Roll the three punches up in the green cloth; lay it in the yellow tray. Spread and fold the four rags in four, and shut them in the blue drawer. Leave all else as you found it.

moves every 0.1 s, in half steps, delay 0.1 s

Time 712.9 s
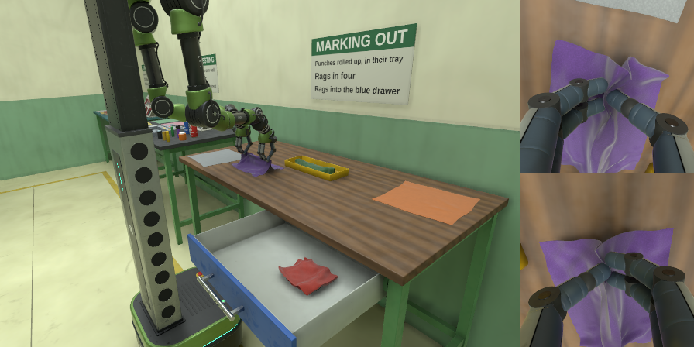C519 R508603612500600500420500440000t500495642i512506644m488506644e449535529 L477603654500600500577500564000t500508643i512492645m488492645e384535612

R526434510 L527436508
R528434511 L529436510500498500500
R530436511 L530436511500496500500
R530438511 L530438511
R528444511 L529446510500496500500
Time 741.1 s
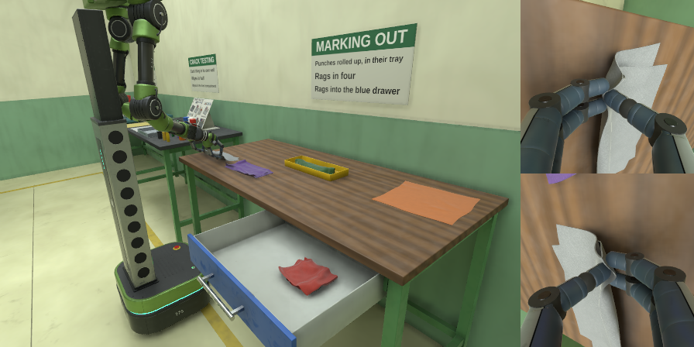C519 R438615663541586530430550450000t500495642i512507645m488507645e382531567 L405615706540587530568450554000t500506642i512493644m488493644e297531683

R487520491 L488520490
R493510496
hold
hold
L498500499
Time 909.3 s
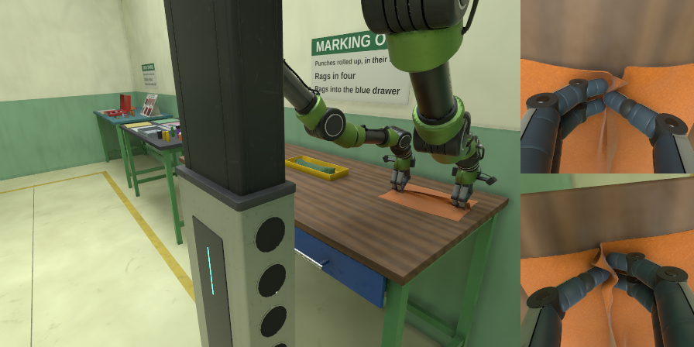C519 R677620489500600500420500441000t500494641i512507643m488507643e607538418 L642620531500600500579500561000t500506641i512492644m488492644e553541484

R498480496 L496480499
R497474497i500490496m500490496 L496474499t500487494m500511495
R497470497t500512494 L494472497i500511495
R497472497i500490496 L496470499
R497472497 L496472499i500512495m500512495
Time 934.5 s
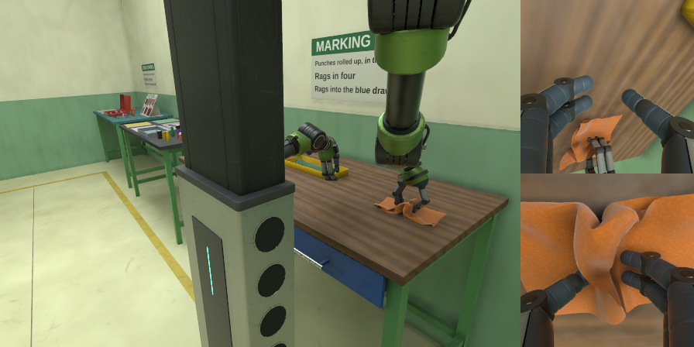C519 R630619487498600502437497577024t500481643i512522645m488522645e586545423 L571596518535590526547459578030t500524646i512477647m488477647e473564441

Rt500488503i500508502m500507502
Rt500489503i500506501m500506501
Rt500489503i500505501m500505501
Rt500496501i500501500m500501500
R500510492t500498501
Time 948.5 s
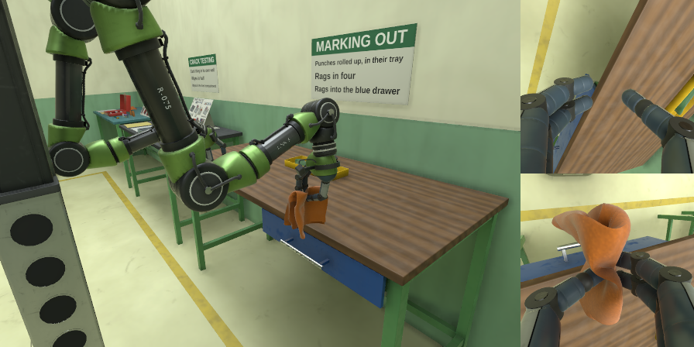C519 R534585442472589536446454571003t500492642i512512645m488513645e470552391 L461583530534590526547459578030t500524646i512477647m488477647e363552453

hold
R499504499 L499504499
R499518499e501518501 L499518499e501518501
R499536499e500536500 L499538499e501536501
R499552499e500552500 L499552499e500552500
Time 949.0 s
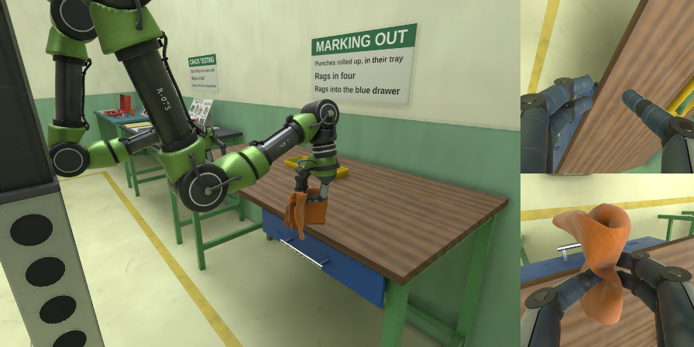C519 R534587442472589536446454571003t500492642i512512645m488513645e470554391 L461586530534590526547459578030t500524646i512477647m488477647e363554453

R499554499e501556501 L499556499e501558501
R499548499e501554501 L499548499e501556501
R499532499e501538501 L499532499e501540501
L499514499
hold
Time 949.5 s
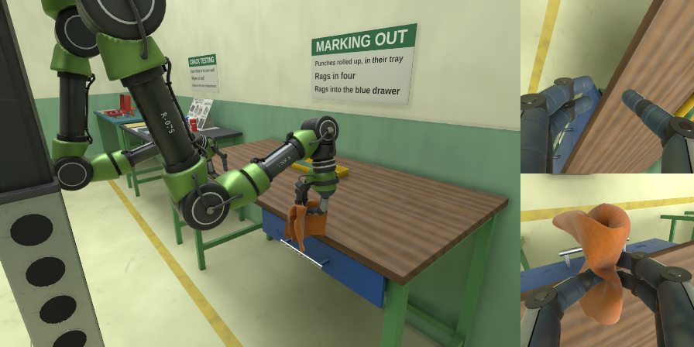C519 R534596442472589536446454571003t500492642i512512645m488513645e470563391 L461594530534590526547459578030t500524646i512477647m488477647e363563453

hold
hold
hold
R504498490 L504504490501502499500
R509498478 L513510477504504498500
R518496459 L524522455505506497500
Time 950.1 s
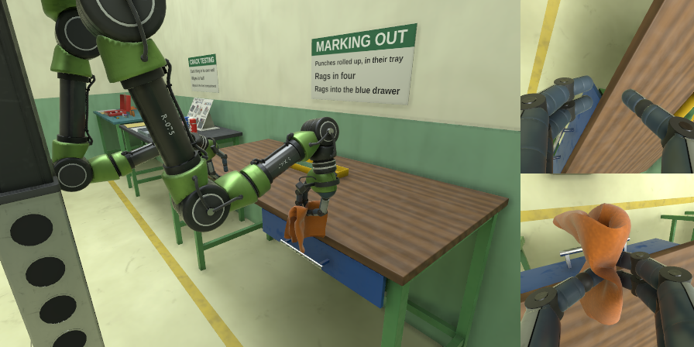C519 R535596441472589536446454571003t500492642i512512645m488513645e470564391 L462595529535590527548458578030t500524646i512477647m488477647e362563453

R524496443 L536530436508508497500
R524498443 L545538420510510495500
R519498452 L552542409512512495500
R511498470 L554544406512514495500
L556546405512514495500
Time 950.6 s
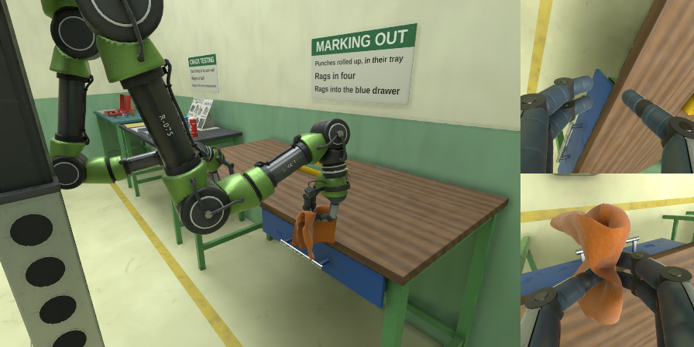C519 R539595432472589536446454571003t500492642i512512645m488513645e471564389 L471602515539587531552452571030t500524646i512477647m488477647e358562459

L556546405511514494500
L556544405511512494500
L554544406511512494500
L557544406514512494500
L560546409514512494500
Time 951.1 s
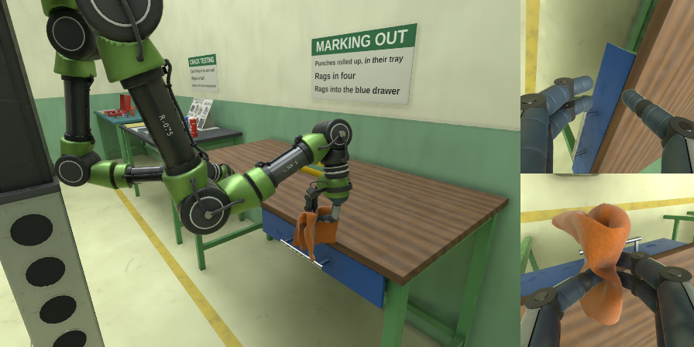C519 R539595431472589536446454571003t500492642i512512645m488513645e471564389 L483611496544583535555445562030t500524646i512477647m488477647e363564468

L563546412514512494500
L568548416514512494500
L571548418515512492500
L572548420514510491500
L571548421514510491500
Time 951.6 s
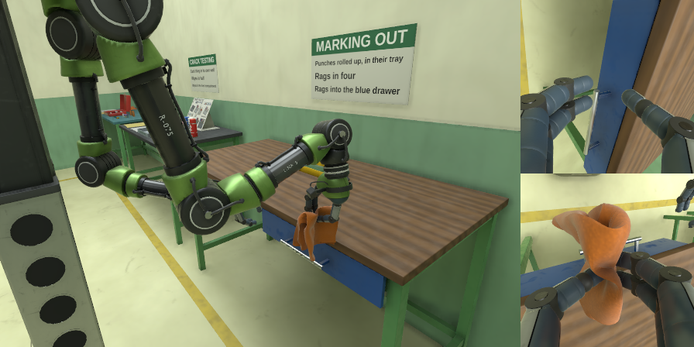C519 R539595431472589536446455571003t500492642i512512645m488513645e471564389 L497621480551577539557436552030t500524646i512477647m488477647e378566469

L568546427512508492500
L567546434512508492500
L561542450510506495500
L555538466507504495500
L548534479
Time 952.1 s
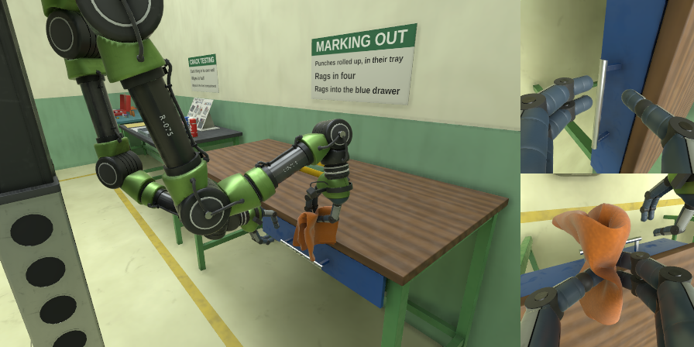C519 R539595431472589536446454571003t500492642i512512645m488513645e471564389 L511630469556571543556429544030t500524646i512477647m488477647e396565463

L543532488
L532526494501502499500
L524518497
L513510498
hold
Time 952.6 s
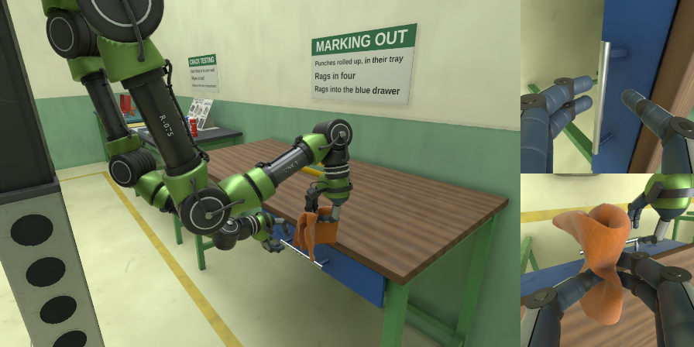C519 R539595431472589536446454571003t500492642i512512645m488513645e471564389 L518635467557570544555428542030t500524646i512477647m488477647e407563459

hold
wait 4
R497498503 L497500503
hold
hold
L499498501
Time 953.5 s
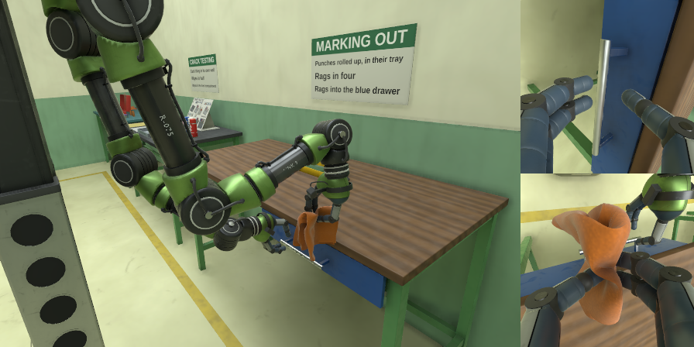C519 R539595431472589536446454571003t500492642i512512645m488513645e471564389 L518635467557570543556428542030t500524646i512477647m488477647e407563459

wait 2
L503504503
L507512507
L513520512
L518524513
L518524513
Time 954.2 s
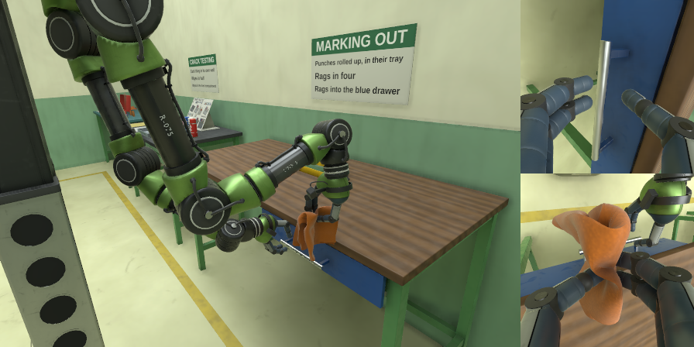C519 R539595431472589536446454571003t500492642i512512645m488513645e471564389 L520638469557570544556428542030t500524646i512477647m488477647e411562458

L516522512t500499500i500501500
L513522512
R497498500 L512520511
L509518511
L509514508
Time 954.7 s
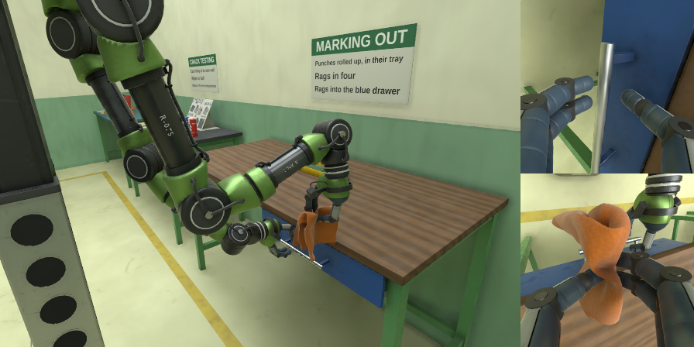C519 R539595431472589536446454571003t500492642i512512645m488513645e471564389 L523643471557570543556428542028t500523646i512478647m488477647e420559457

hold
L502504504
hold
hold
hold
L497498500
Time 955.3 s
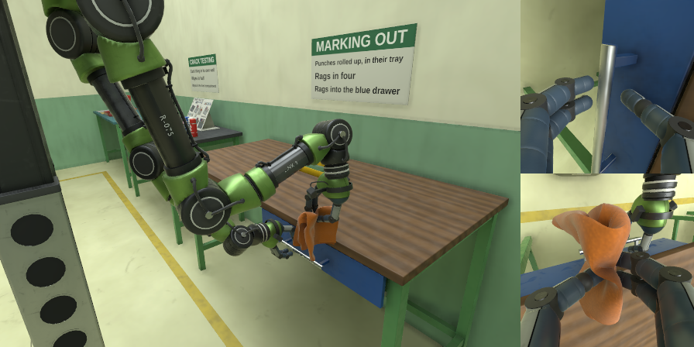C519 R539595431472589536446454571003t500492642i512512645m488513645e471564389 L524644472557570543556428542028t500523646i512478647m488477647e423557456

Lt500495500i500505500m500506500
Li500506500
Lt500495500i500506500m500506500
Lt500495500i500506500m500507500
Lt500495500i500506500m500507500
Lt500495500i500501499m500502499
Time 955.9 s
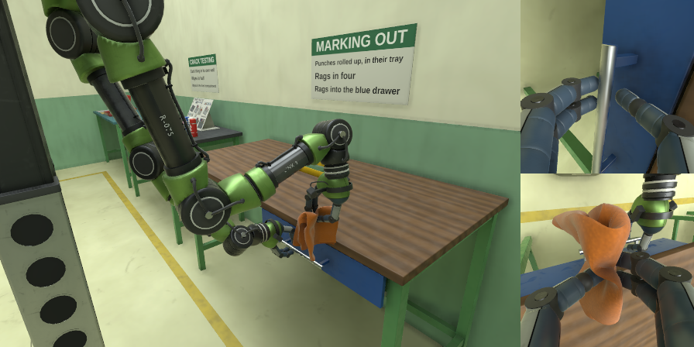C519 R539595431472589536446454571003t500492642i512512645m488513645e471564389 L524644472557570543556428542014t500516646i512485648m488485648e423557456

Lt500495500
Lt500495500i500500499
Lt500494500
Lt500496498i500505498m500505498
Lt500489494i500511496m500512496
Lt500482489i500518493m500519492
Lt500480489i500518493m500519492
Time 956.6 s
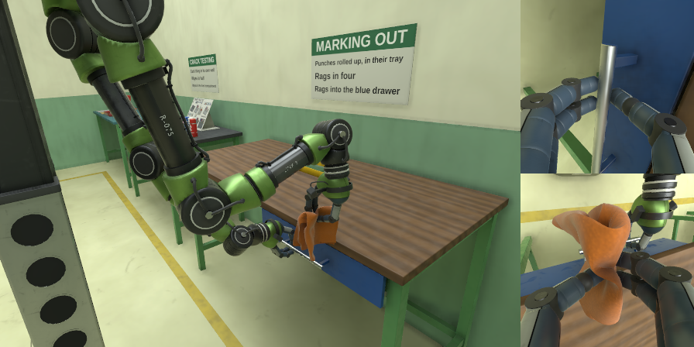C519 R539595431472589536446454571003t500492642i512512645m488513645e471564389 L524644472557570543556428542008t500510645i512485646m488485647e423557456

hold
Li500517493
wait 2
L494496497
L491496495
L485496489
L478496486
L468494479
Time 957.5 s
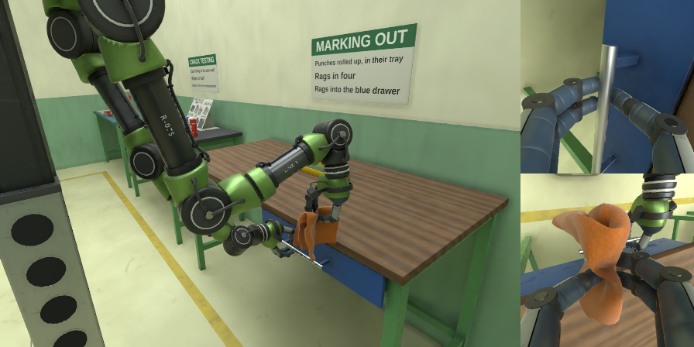C519 R540596432472589536446454571003t500492642i512512645m488513645e471564389 L524644472557570544556428542007t500510645i512486646m488486646e422557456

L460494472499500501500
L450494466497500503500
L443494459496500504500
L437494454496500504500
L432494453495500506500
